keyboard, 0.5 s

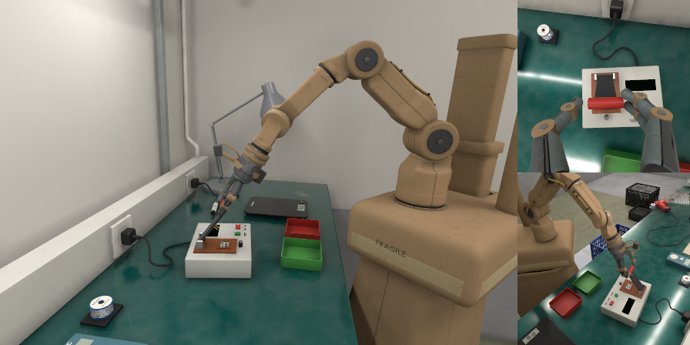R -74 261 694, -52 86 -2, -4 0 100, 51, tips 0 -34 122, 10 28 123, -10 33 124. Camera 422, 1 25 97, 100 -3 0

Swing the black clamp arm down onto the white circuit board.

> d37 f33 w1 l7 x15
